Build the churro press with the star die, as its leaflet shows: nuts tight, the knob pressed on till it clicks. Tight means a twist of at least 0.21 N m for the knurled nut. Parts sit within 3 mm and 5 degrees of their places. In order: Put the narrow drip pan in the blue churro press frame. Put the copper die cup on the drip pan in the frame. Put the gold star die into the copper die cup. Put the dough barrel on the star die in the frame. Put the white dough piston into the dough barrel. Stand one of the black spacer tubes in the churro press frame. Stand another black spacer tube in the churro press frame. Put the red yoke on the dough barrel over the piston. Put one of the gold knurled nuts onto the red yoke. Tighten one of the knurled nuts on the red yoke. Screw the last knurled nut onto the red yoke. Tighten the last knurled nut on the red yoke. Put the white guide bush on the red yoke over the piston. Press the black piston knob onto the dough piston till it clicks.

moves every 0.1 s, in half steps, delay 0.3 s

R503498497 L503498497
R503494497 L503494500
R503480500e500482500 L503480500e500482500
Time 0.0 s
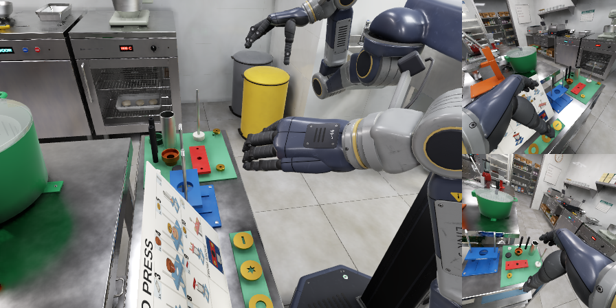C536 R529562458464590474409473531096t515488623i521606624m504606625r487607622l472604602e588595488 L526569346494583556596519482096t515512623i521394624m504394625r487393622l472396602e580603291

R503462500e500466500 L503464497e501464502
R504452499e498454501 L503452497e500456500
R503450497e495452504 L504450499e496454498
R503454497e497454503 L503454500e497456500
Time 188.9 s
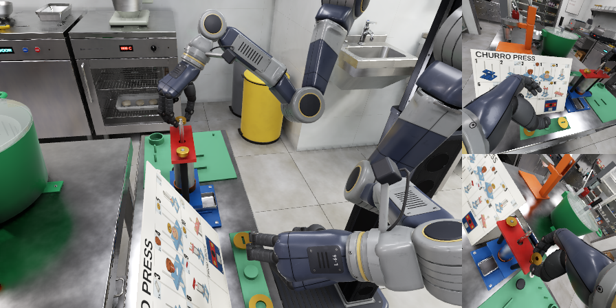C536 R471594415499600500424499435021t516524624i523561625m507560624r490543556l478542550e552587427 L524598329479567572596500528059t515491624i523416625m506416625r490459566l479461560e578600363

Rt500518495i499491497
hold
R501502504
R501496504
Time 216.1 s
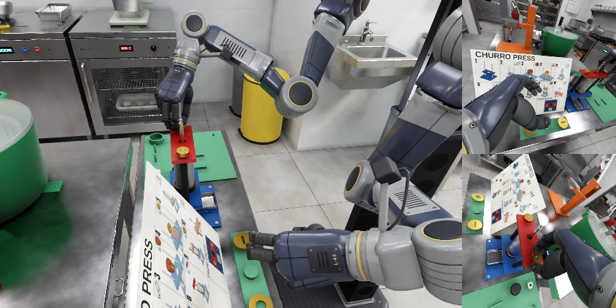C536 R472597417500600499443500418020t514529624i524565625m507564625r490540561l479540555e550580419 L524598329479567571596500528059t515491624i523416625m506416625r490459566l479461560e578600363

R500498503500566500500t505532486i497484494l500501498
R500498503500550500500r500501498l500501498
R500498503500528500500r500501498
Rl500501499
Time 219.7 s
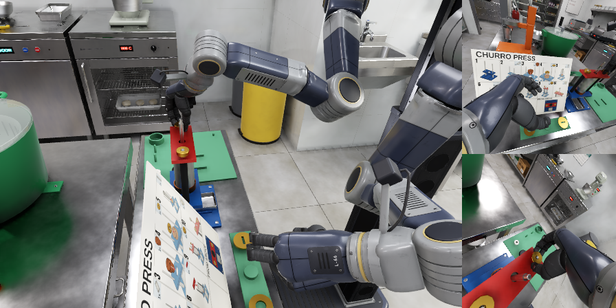C536 R472598416500600500445500584020t514529624i523564625m507563625r490543556l478542551e561569404 L524598328479567572596500528059t515491624i523416625m506416625r490459566l479461560e578600363

hold
R499494508500504500500
R499496508500518500500
R499496508499534498500
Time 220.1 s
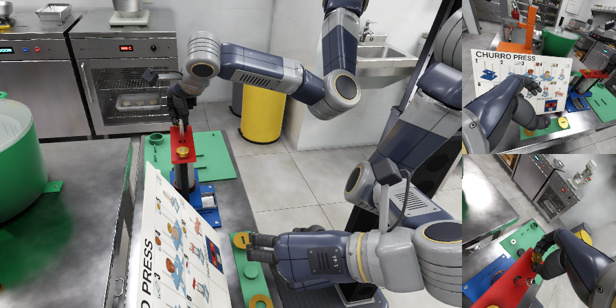C536 R472598416500600500451500587020t514529624i523564625m507563625r490543556l478542551e561569404 L524598328479567572596500528059t515491624i523416625m506416625r490459566l479461560e578600363

R499494508499540498500e465468490
R499494508500538500500
R501494507500526500500
hold
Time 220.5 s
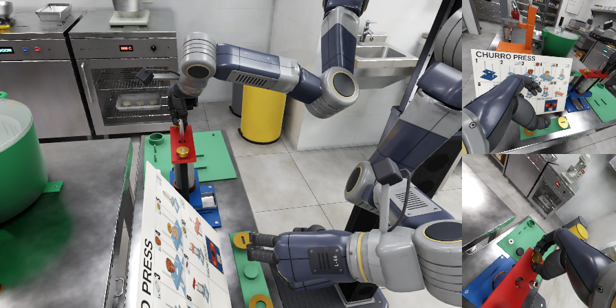C536 R472598416500600500466500594020t514529624i523564625m507563625r490543556l478542551e557565403 L524598328479567572596500528059t515491624i523416625m506416625r490459566l479461560e578600363

hold
R499496508500518500500t507533486
R501496510500536500500
R501496510499542498500
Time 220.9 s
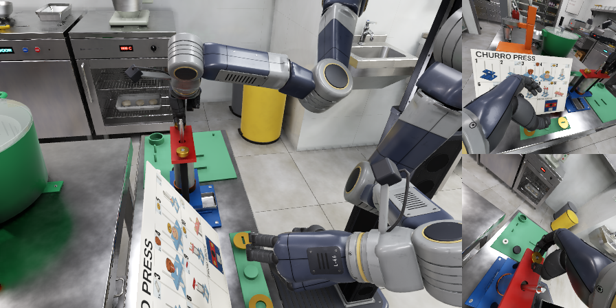C536 R472598416500600500481500598020t513529624i523564625m507563625r490543556l478542551e554563403 L524598329479567572596500528059t515491624i523416625m506416625r490459566l479461560e578600363

R499496508499538498500
R499496508500524500500
R501496510500510500500
hold
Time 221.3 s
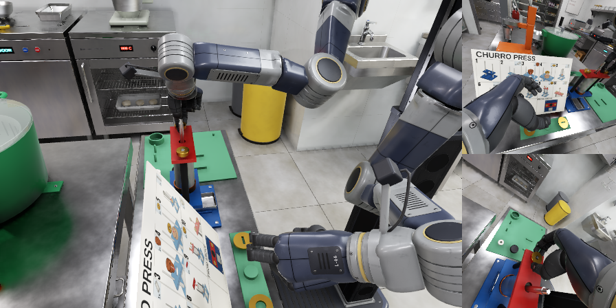C536 R472598416500600500505500600020t514528624i523564625m506563625r490543556l478542551e547558403 L524598328479567572596500528059t515491624i523416625m506416625r490459566l479461560e578600363

hold
R499496508499500498500t503518495i499492498m500493498
R499496508499496498500t499500500i500499500m500499500
R499496508500490500500t500498500i500502500m500501500
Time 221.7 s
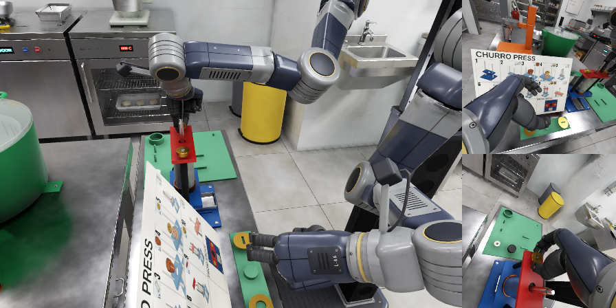C536 R472598416499600500512500599020t514528624i523564625m506563625r490543556l478542551e546558403 L524598328479567572596500528059t515491624i523416625m506416625r490459566l479461560e578600363

R501496507500482500500t500498500i500503500m500503500e513506497
R501498504500462497500t501499499i500505500m500504500
R503500503500444497500t501495499i500508500m500508500r500499502l500499501
R504500502500430500500t501496499i500505500m500507500r501496503l501498505
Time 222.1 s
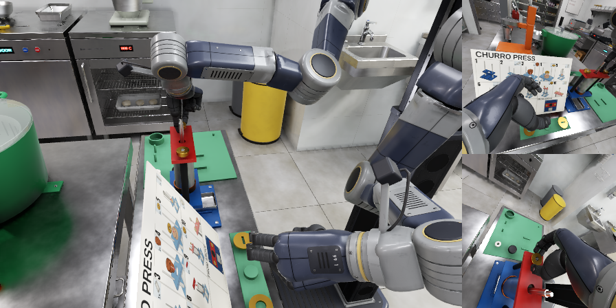C536 R472597417499600500504500600026t513523625i523565625m506564625r490543556l478542551e548558403 L524598329479567572596500528059t515491624i523416625m506416625r490459566l479461560e578600363

R504498502500420500500t501497500r500499505l500499503e562544508
R503498500500416500500t501500500i500501500r500499504l501498505
R501500502500416500500r500500506l501499504
R501500502500418500500t500502500r500499505
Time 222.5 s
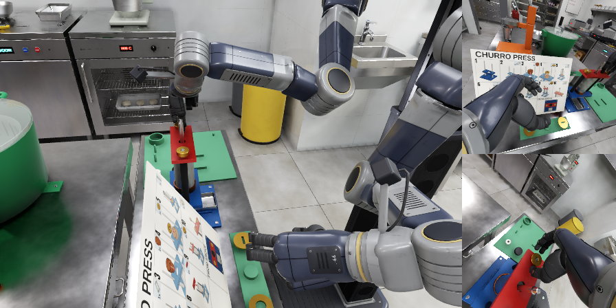C536 R472597417500600500454500589038t515519624i523572625m506572625r490540559l478540554e560567404 L524598329479567572596500528059t515491624i523416625m506416625r490459566l479461560e578600363

R501500502500418500500r500500504l500500502
R501500502500416500500r500500502l500500502e511524519
R503500503500418500500
R503500503500432500500
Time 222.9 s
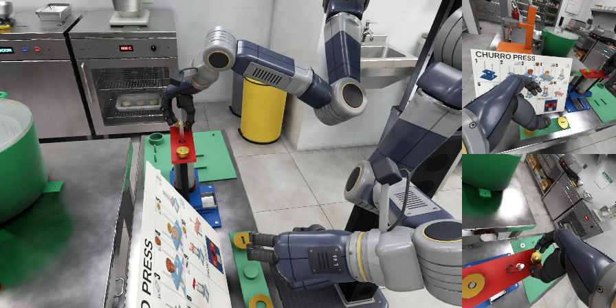C536 R472597417500600499410500544037t515521624i523572625m506573625r490540565l479539558e568576409 L524598329479567572596500528059t515491624i523416625m506416625r490459566l479461560e578600363

R501500502500450500500
R501498502500474500500
R503498503500492500500
hold
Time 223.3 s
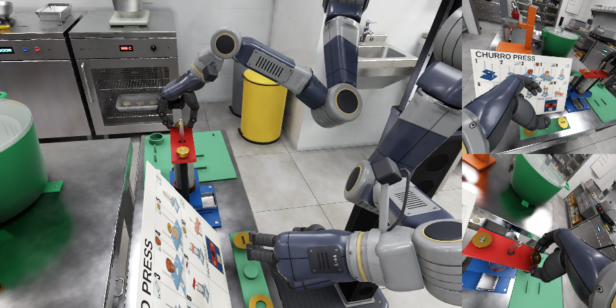C536 R472597417500600500400500494036t515521624i523573625m506573625r490540566l479539560e566579412 L524598329479567572596500528059t515491624i523416625m506416625r490459566l479461560e578600363

hold
R503500500t500503501i500498501m500496500
R501502502t500504501i500497501m500495500
Rt500504500i500496500m500495500
Rt500506500i500494500m500495500
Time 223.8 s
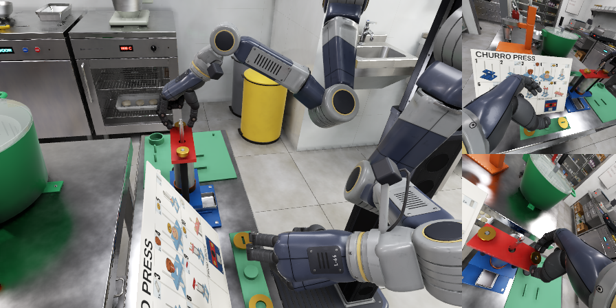C536 R472597417500600500400500491036t515521624i523573625m506573625r490540566l479539560e566580413 L524598329479567572596500528059t515491624i523416625m506416625r490459566l479461560e578600363

Rt500506500i500494500m500495500
Rt499500500i500495500m500495500
Ri500499500m500495500
R501498502500502500500t500509498i500495499m500497499l500500499
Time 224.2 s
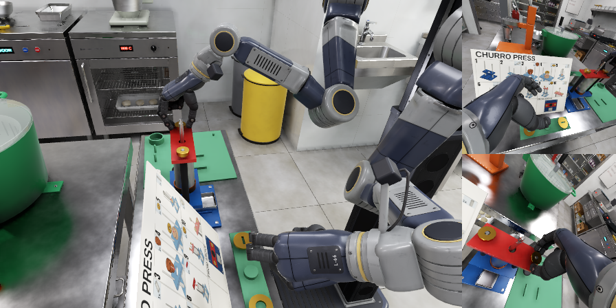C536 R472598417500600500400500491027t515525625i523568625m506567625r490540566l479539560e566580413 L524598329479567572596500528059t515491624i523416625m506416625r490459566l479461560e578600363

Rt502523493i499490497m499492496r500500498l500500498
R504498502500504500500t503528491i498488496m499490495r500500497l501500497
R503498503498510501500i498488496
R501498502498516501500t503526491i498486495m500490495r500500497l501501497
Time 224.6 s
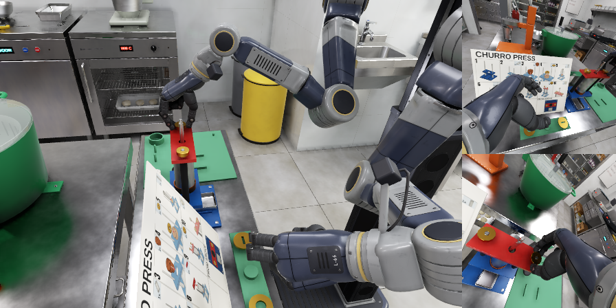C536 R472597417500600500400500492023t515526625i524565626m507563626r490540566l478539559e566580413 L524598329479567572596500528059t515491624i523416625m506416625r490459566l479461560e578600363

R501498502500520500500m500489495r500500497
R501498502500520500500t504527490l500500498e505488488
R501498502500522500500t505527490r500500497l500500498
R501498502500522500500l500500498
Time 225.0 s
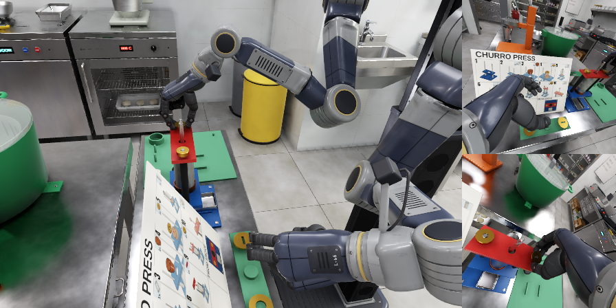C536 R472598417500600499400500501020t514528624i524564625m506562625r490540562l479540556e567579412 L524598329479567572596500528059t515491624i523416625m506416625r490459566l479461560e578600363

Rt507527490r500501497l500501498
R500498503501504502500l500501498
hold
R501498502500500500500t507531488i497485495m499488495r500501499l500501498
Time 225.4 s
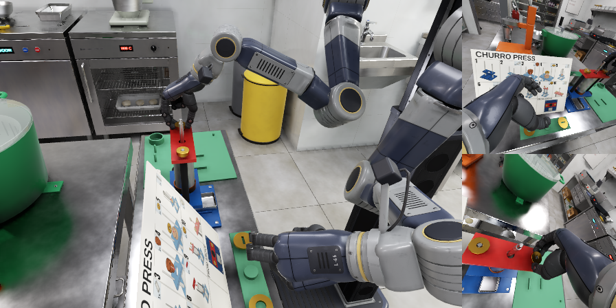C536 R472598417500600500401500515019t513529624i524564625m506562625r490540559l479540554e569578410 L524598329479567572596500528059t515491624i523416625m506416625r490459566l479461560e578600363

R500498503500502500500t507534486i497482494m499486494
R500498503500518500500r499501499
R500496503500534500500r499501499
R500496503498540501500t507535485
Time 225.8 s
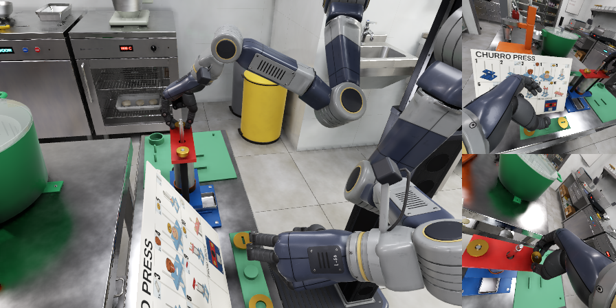C536 R472598417500600500401500517020t514529624i524564625m506562625r490541557l478541552e569578410 L524598329479567572596500528059t515491624i523416625m506416625r490459566l479461560e578600363

R500498503498538501500
R500496503500524500500
hold
hold
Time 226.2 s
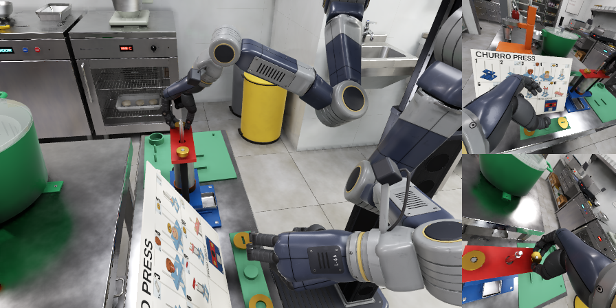C536 R472598417500600500408500540019t514528624i525564625m506561625r490542556l478542551e569576408 L524598329479567572596500528059t515491624i523416625m506416625r490459566l479461560e578600363

R500496503500518500500t509535485i496482493r500501499
R500496503500536500500
R500496503501540502500
R500496503500538503500e485478486
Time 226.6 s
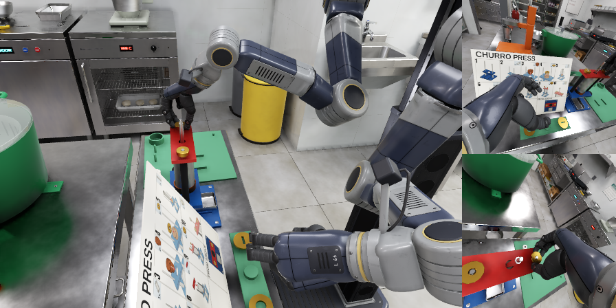C536 R472598417500600500412500548019t513528624i525564625m506561625r490542556l478542551e568575407 L524598329479567572596500528059t515491624i523416625m506416625r490459566l479461560e578600363

R498496504498524501500
R498496504500510500500
hold
hold
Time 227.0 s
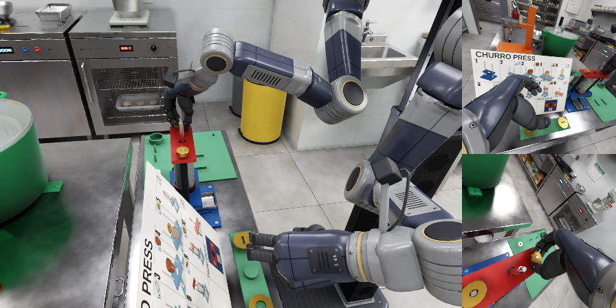C536 R472598417500600500429500570019t515528624i524564625m505561625r490543556l478542550e566571405 L524598329479567572596500528059t515491624i523416625m506416625r490459566l479461560e578600363

R498496504500516500500
R498496504500534500500
R498496504498542501500
R498496504500540503500
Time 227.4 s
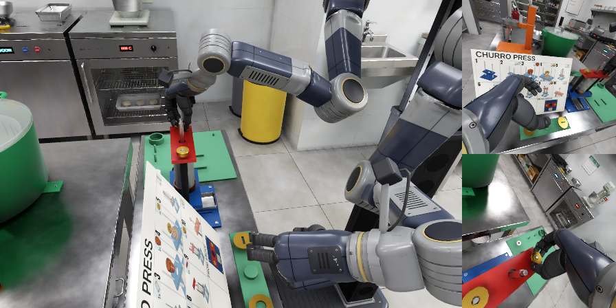C536 R472598417500600500431500573019t515528624i524564625m505561625r490543556l478542550e565570405 L524598329479567572596500528059t515491624i523416625m506416625r490459566l479461560e578600363

R498496504501524502500
hold
hold
R498496504500518500500
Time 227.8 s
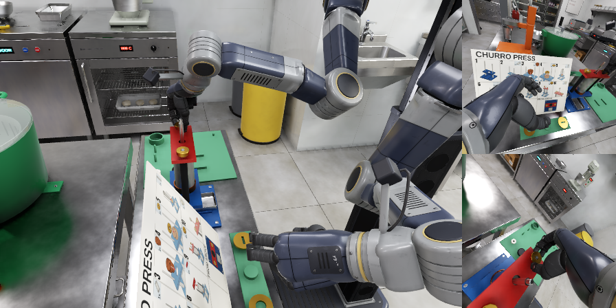C536 R472598417500600500454500589019t515528624i524564625m505561625r490543556l478542550e560567403 L524598329479567572596500528059t515491624i523416625m506416625r490459566l479461560e578600363

R498496504500536500500
R497496505498542501500
R498496507498538501500e466470495
R498496507501524502500
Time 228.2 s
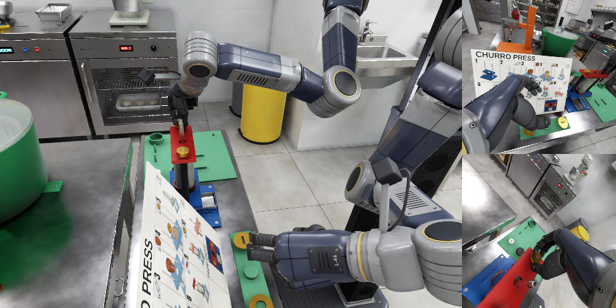C536 R472598417500600500463500593019t515528624i524564625m505561625r490543556l478542550e557565403 L524598329479567572596500528059t515491624i523416625m506416625r490459566l479461560e578600363

hold
Rm500489495
hold
Rt506527490i498486495m500491496
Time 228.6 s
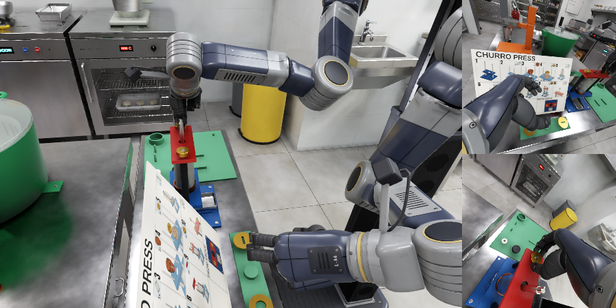C536 R472598416500600500484500599019t514528624i523564625m505561625r490543556l478542550e553561402 L524598328479567572596500528059t515491624i523416625m506416625r490459566l479461560e578599363

R498496507500500500500t502510498i499495499m500497499
R498496507500496500500t500499500i500501500m500501500
R498496504500490500500t500498500i500502500m500502500
R498498504500482500500t501498500i500504500m500504500
R501498504498464501500t501498500i500505500m500504500
R503500503500444500500t501494499i500507500m500510500r500498504l500498504
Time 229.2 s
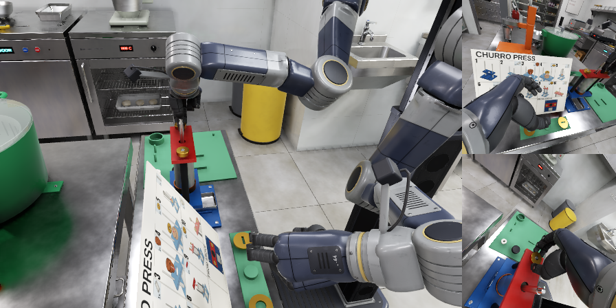C536 R472598417500600500482500598023t514525625i523564626m505562625r490543556l478542550e554562402 L524598329479567572596500528059t515491624i523416625m506416625r490459566l479461560e578599363

R503500500500426500500t501495499m501508500r500499504l500499503e550538510
R503500500500416500500t501497499r500498507l501498506
R503500503500414500500t500501500l501499503
R503498503500412500500r500500504l500500502
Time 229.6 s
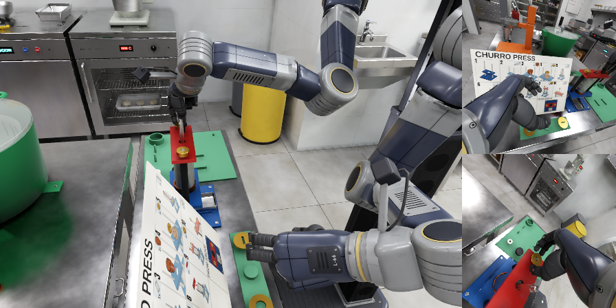C536 R472598417500600500451500587034t515521624i524571626m505569625r490542558l478541552e562568404 L524598329480567572596500528059t515491624i523416625m506416625r490459566l479461560e578600363

R501500502500412500500r500500502l500500502
R501500502500416500500r500500502e500520518
R503500503500430500500r500500502
R501498502500448500500r500500502l500500502
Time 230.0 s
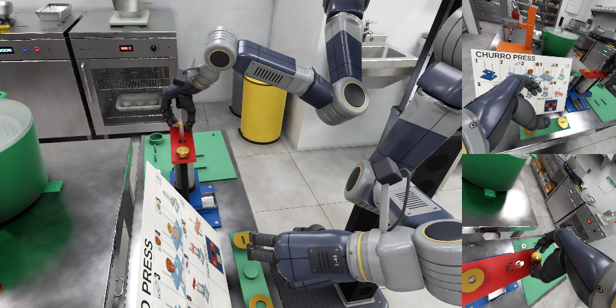C536 R472597417500600500407501538037t515520624i524573626m506573625r490541563l478540556e569576409 L524598329479567572596500528059t515491624i523416625m506416625r490459566l479461560e578600363

R501500502500472500500
Rl501500501
hold
R503498503
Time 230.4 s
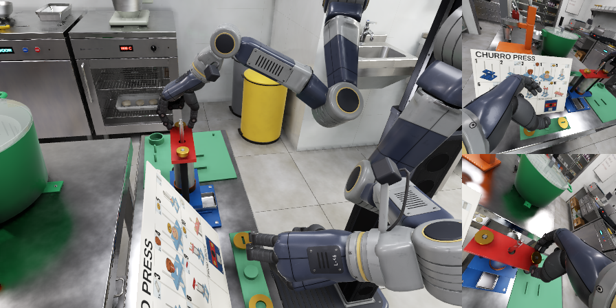C536 R472597417500600500400500494037t515520624i524573626m506573625r490541565l478539558e567578411 L524598329479567572596500528059t515491624i523416625m506416625r490459566l479461560e578599363

Rt500504500i500495500m500496500
Rt500505500
Ri500494500m500496500
Rt500504500i500494500m500496500
Rt500504500i500494500m500496500
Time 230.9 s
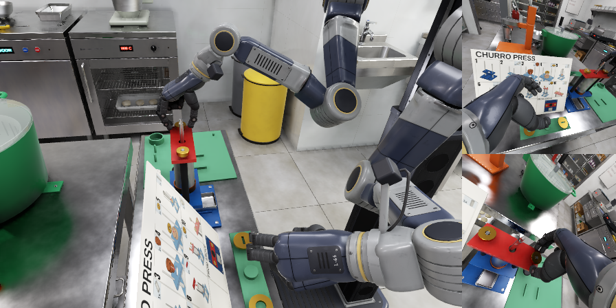C536 R472597417500600500400500491033t515522624i524571626m506571625r490541566l479539559e566579412 L524598329479567572596500528059t515491624i523416625m506416625r490459566l479461560e578600363

Rt500504500i500494500m500496500
Rt500499500i500499499m500496500
Rm500496500
R501500502500502500500m500496500
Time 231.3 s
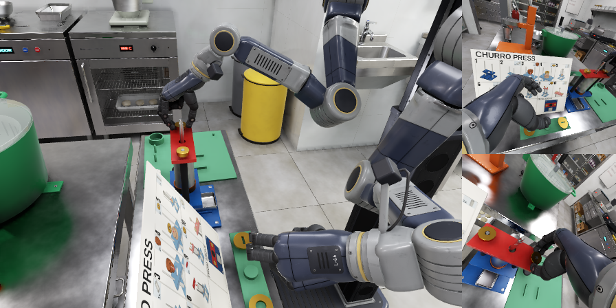C536 R472597417500600500400500491024t515526624i524565626m506566625r490541566l479539559e566579412 L524598329479567572596500528059t515491624i523416625m506416625r490459566l479461560e578600363

Rt501507499i499496499m500498499
R504498502498504501500t502518496i499491498m500494497r500500497l500500498
R504498502498510501500t503526492i498488496m499491495
R503498503500514500500i498487496m499490495r500500497l501500497
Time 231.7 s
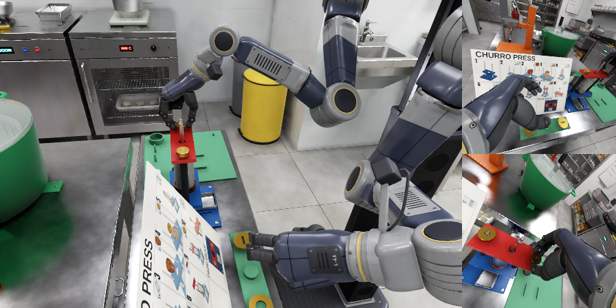C536 R471598417500600500400500492024t515524624i524565625m506562625r490541566l479539559e566578411 L524598329479567572596500528059t515491624i523416625m506416625r490459566l479461560e578600363

R501498502500518500500m499489495r500500497
R501498502500522500500i498486496m500489496r500500497l501501498
R501498502500524500500m500490496l500500498e505490488
R500498503500522500500r500500497l500500498
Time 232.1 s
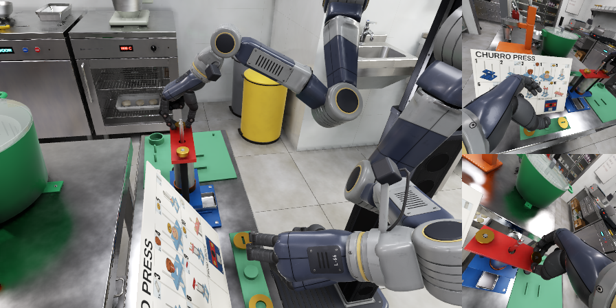C536 R472598417500600500400500498020t514528624i524564625m506562624r490541563l479539557e567578411 L524598329479567572596500528059t515491624i523416625m506416625r490459566l479461560e578600363

R501498502500512500500
Rt505524492r500501497l500501498
Rt506525491m500489495r500501497l500501498
Rt506529490i498485495m500488495
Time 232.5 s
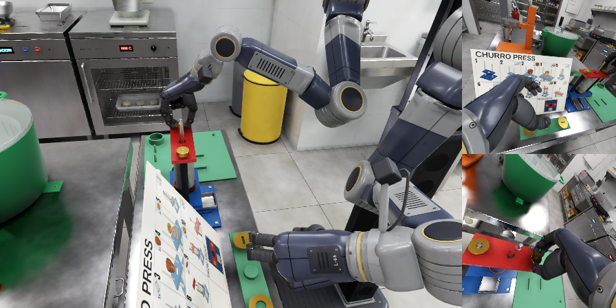C536 R472598417500600500401500516020t513528624i524563625m506562625r490541560l479540554e569577409 L524598329479567572596500528059t515491624i523416625m506416625r490459566l479461560e578600363

R503498503500504500500t507533486i497483493m499485493r500501498l500501498
R501498502500518500500
R501498502500534500500t506530488i497484494m499487494l500501499
R501496504500540500500t507533487i497482494m500486494r499501499
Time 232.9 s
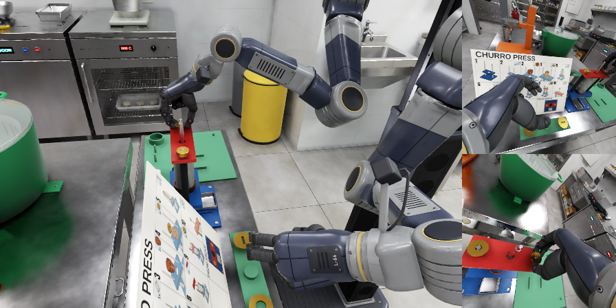C536 R472598417500600500401500516019t513528624i524563625m506562625r490541557l479541552e569577409 L524598329479567572596500528059t515491624i523416625m506416625r490459566l479461560e578600363

R501496504500538500500
R500496503501524502500t506526491i497486495m500490495
Rt507527490m500489495
Rt508530488i497484494m500488494
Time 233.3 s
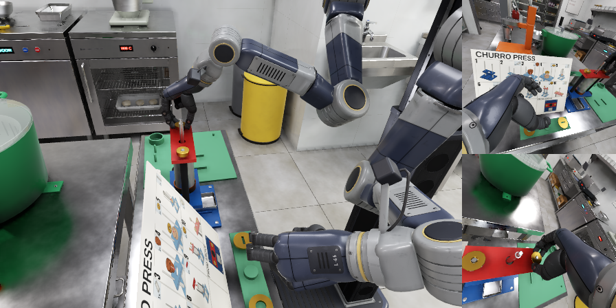C536 R472598417500600500408500540019t513528624i524563625m506561625r490542556l478542551e569575407 L524598329479567572596500528059t515491624i523416625m506416625r490459566l479461560e578600363

Rt508534486i497483493m499486493
R501498504498504501500
R501498504498518501500e497486490
R501496504500532500500m500487494
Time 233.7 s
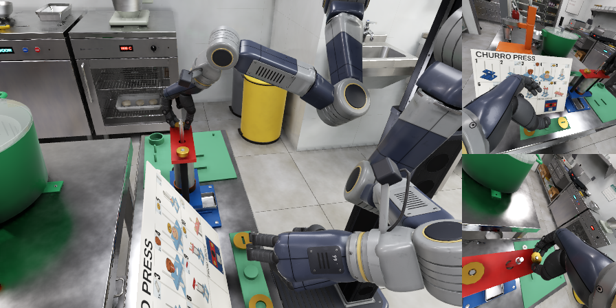C536 R472598417500600500411500546019t513527624i523563625m506561625r490543556l478542551e569574407 L524598329479567572596500528059t515491624i523416625m506416625r490459566l479461560e578600363

R501496504500540500500
R501496504500540500500
R501496504500524500500
R501496504500508500500
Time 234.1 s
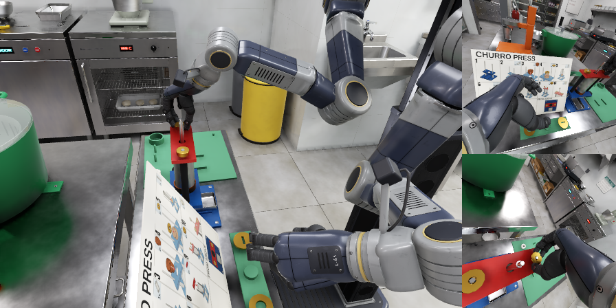C536 R472598417500600500420500560019t513528624i523563625m505561624r490543556l478542551e567572405 L524598329479567572596500528059t515491624i523416625m506416625r490459566l479461560e578600363

hold
Rt510534486
R501496504500504500500
R501496504500518500500
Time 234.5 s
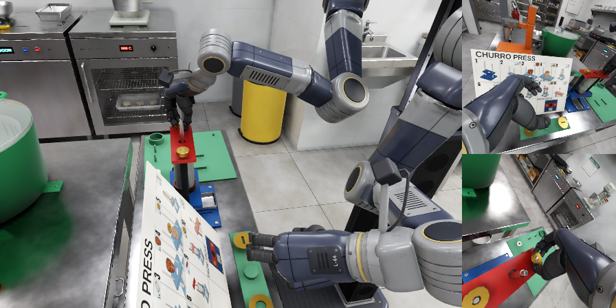C536 R472598417500600500430500571019t512528624i523562625m505561625r490543556l478542551e566570404 L524598329479567572596500528059t515491624i523416625m506416625r490459566l479461560e578600363

R501496504500534500500
R501496504500542500500
R502496506500540500500t511534486i498483493
R502496506500524500500
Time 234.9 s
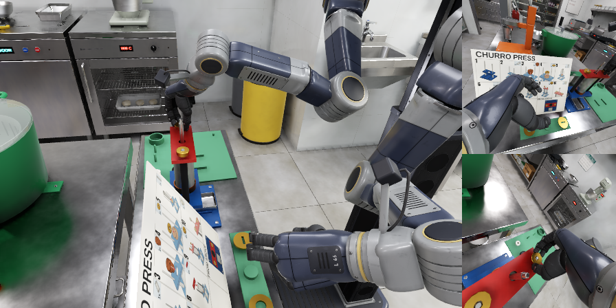C536 R472598417500600500439500580019t511528624i523562625m505561625r490543556l478542551e564569404 L524598329479567572596500528059t515491624i523416625m506416625r490459566l479461560e578600363

hold
Rt513534486
hold
R501496504500504500500
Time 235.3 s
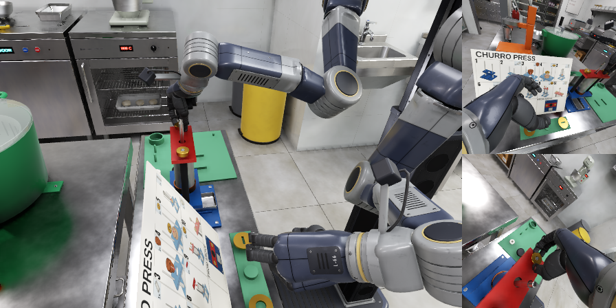C536 R472598417500600500455500589019t510528624i524562625m505561625r490543556l478542551e561566403 L524598328479567572596500528059t515491624i523416625m506416625r490459566l479461560e578600363

R501496504500520500500t514534486
R501496504498536501500e472472492
R501496504498542501500
R501496504500540500500
R501496507499524498500t516534485i497483493
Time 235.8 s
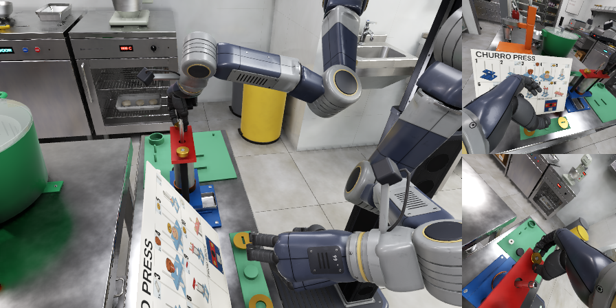C536 R472598417500600500463500593019t511528624i524562625m505561625r490543556l478542551e558564402 L524598329479567572596500528059t515491624i523416625m506416625r490459566l479461560e578600363

R501496507499510498500
R502496506
Rt518535485
Rt514526491i497487495m500489495
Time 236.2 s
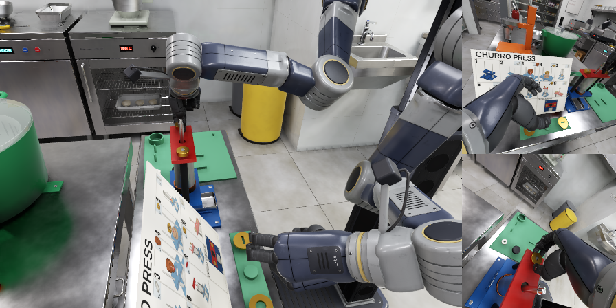C536 R472598417500600500484500599018t509528624i524561625m505562625r490543556l478542551e553560402 L524598328479567572596500528059t515491624i523416625m506416625r490459566l479461560e578600363

R501496504500500500500t505509498i499496499m500496499
R501496504500498500500t500499500i500501500m500501500
R501496504498492501500t500498500i500502500m500502500
R501498504498482501500t501498500i500504500m500504500
R503500503500462500500t501497500i500505500m500505500
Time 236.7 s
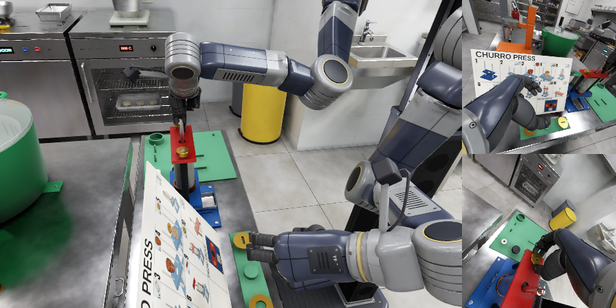C536 R472598417500600500484500599021t509526624i525561625m505562625r490543556l478542551e554561402 L524598329479567572596500528059t515491624i523416625m506416625r490459566l479461560e578600363

R501500502500444500500t504494500i500509500m500508500r500499504l500498504e542528503
R503500500500428500500t505495500i499507501m500507500r500499503l500499503
R503500500500416500500t505498500i499505500m501505500r500498507l501498506
R503500503500412500500t503501500i499502500r500499504
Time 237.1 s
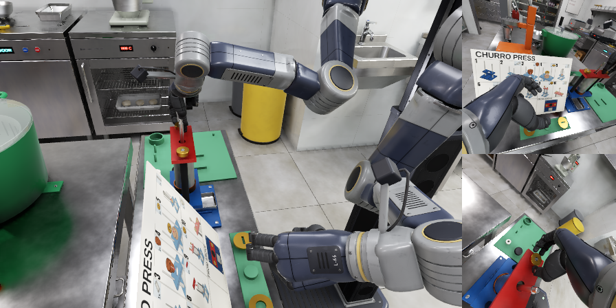C536 R472597417500600500457500590031t510522624i525567625m505568625r490542556l478541551e560565402 L524598329479567572596500528059t515491624i523416625m506416625r490459566l479461560e578600363

R503500503500412500500l500500503
R501500502500412500500r500500502l500500502e514524517
R501498502500416500500t500501500r500500502
R501498502501430502500l501499502
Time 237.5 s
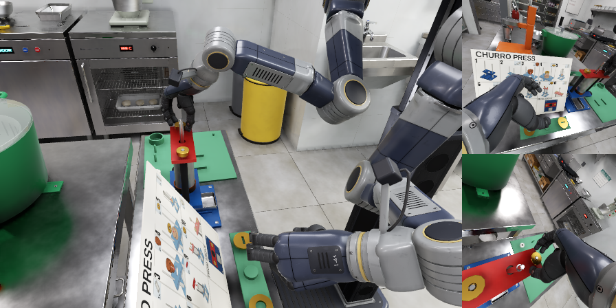C536 R472598417500600499411501545037t515520624i524572625m506573625r490541562l478539557e569574407 L524598329479567572596500528059t515491624i523416625m506416625r490459566l479461560e578600363

R501500502501448502500r500500502
R503500500500472500500
R503498503
Rr500500501
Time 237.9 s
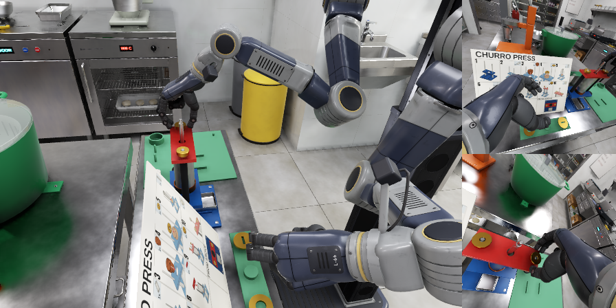C536 R472597417500600500400500494037t515521624i524572625m506573625r490541565l479539559e567578410 L524598329479567572596500528059t515491624i523416625m506416625r490459566l479461560e578600363

hold
Rt500504500i500497500m500496500
R501500502m500495500
Rt500504500i500496500
R501500502t500504500i500497500m500495500
